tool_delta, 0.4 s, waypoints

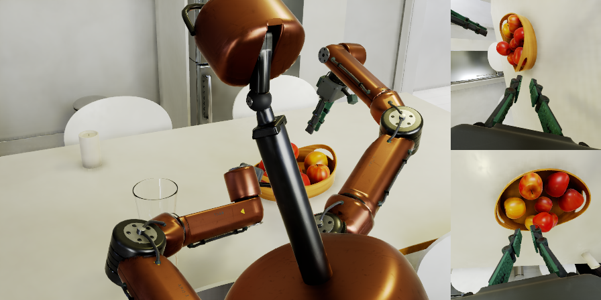R 290 696 1669, -31 93 21, -64 -4 -77, 24. L 78 758 1384, 14 49 86, -33 84 -43, 22. Camera 1618, 0 43 91, 100 0 0

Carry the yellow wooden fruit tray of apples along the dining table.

R513414540502494505500 L505471570517516513500
